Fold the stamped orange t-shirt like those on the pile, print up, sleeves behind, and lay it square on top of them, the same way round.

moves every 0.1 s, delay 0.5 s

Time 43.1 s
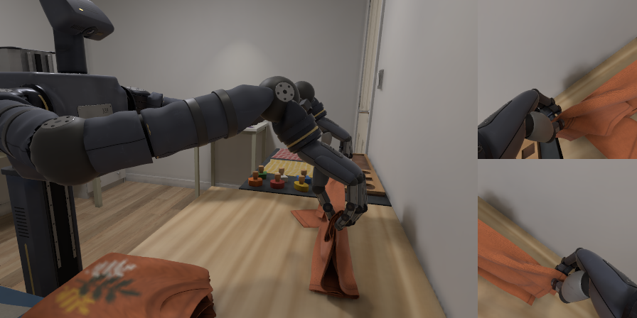C514 R539555370500600500595500470000t516545621i520560625m504558624r488554622l472556609e440523352 L567555459500600500405500530000t518455622i523439626m504441626r488446622l472446610e492531523

R491508502 L491508502
R492508503 L492508503e497502509
R492507503 L492508503
R493507502 L493507502
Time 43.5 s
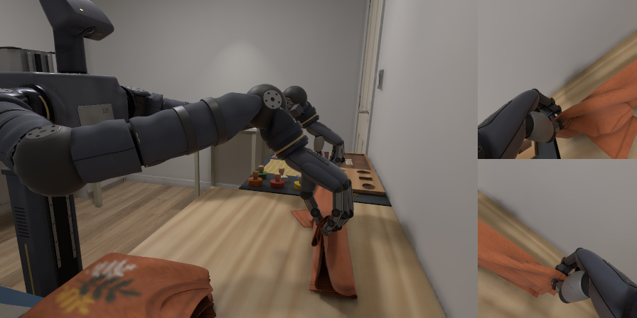C514 R534558372500600500595500470000t516545621i520560625m504558624r488554622l472556609e437526349 L562558460500600500405500530000t518455622i523439626m504441626r488446622l472446610e490534527

R494508502 L494507502
R495506501 L495506501
R497504501 L497504501
R498501500
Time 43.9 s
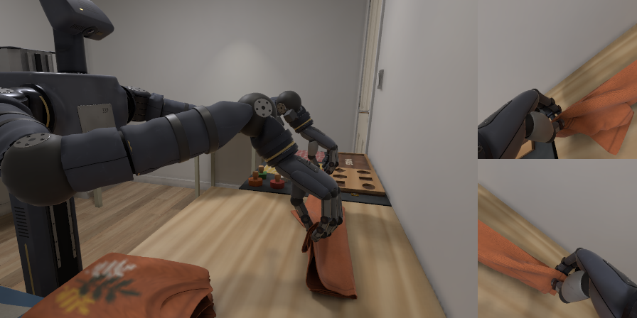C514 R531561373500600500595500470000t516545621i520560625m504558624r488554622l472556609e435528347 L559561461500600500405500530000t518455622i523439626m504441626r488446622l472446610e489535531

hold
hold
R500500500
hold
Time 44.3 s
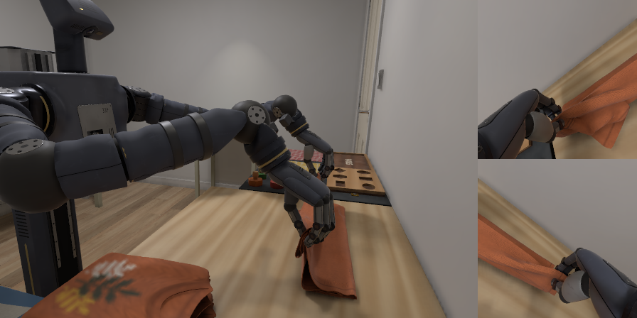C514 R529564373500600500595500470000t516545621i520560625m504558624r488554622l472556609e433530345 L557564462500600500405500530000t518455622i523439626m504441626r488446622l472446610e488537533

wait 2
R499501501499500498500 L498501500500500498500
R498502501499500497500 L497502500499500496500
R496503501499500496500 L497504501499500496500
R496503501498500495500 L497503502498500495500
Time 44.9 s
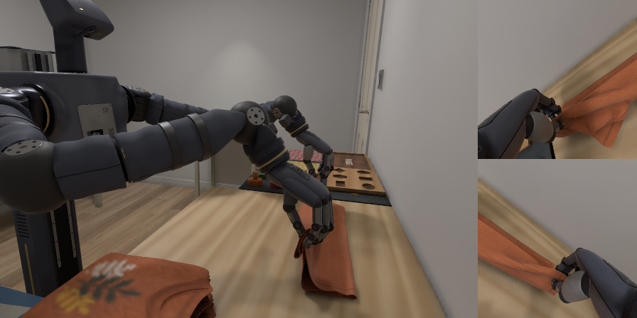C514 R529564373500600500595500470000t516545621i520560625m504558624r488554622l472556609e433530345 L557564462500600500405500530000t518455622i523439626m504441626r488446622l472446610e488537533

R496504501498500495500 L496504502498500495500
R496505501499500495500t503524487 L496504502498500495500
R496505501499500494500i500480492 L496505501499500494500
R496505501498500494500 L495505500498500494500
